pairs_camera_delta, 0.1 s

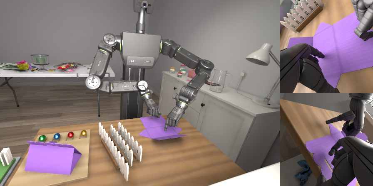R 84 149 820, -2 95 30, 67 24 -71, 31, tips 13 9 91, 13 69 92, 5 37 62, -8 34 55, -18 33 50. L 175 182 724, 1 91 41, 77 -27 58, 62, tips 13 11 103, 13 -90 103, 5 -37 62, -9 -33 56, -18 -33 50. Base. Camera 424, 7 -93 -35

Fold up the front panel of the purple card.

R: position x=+0 y=+1 z=-1 thumb thumb_x=+0 thumb_y=-1 thumb_z=+0 index index_x=+0 index_y=-1 index_z=+0 middle middle_x=+0 middle_y=+0 middle_z=+0 ring ring_x=+0 ring_y=-1 ring_z=+0 little little_x=+0 little_y=+0 little_z=+0 | L: position x=+0 y=+3 z=+1 rotation rx=+0.6 ry=+0.2 rz=-0.7 grip=-1 thumb thumb_x=+0 thumb_y=+0 thumb_z=+0 index index_x=+0 index_y=+0 index_z=+0 middle middle_x=+0 middle_y=+1 middle_z=+1 ring ring_x=+0 ring_y=+0 ring_z=+0 little little_x=+1 little_y=+0 little_z=+0 | base forward=+0 left=+0 turn_left=+0.0
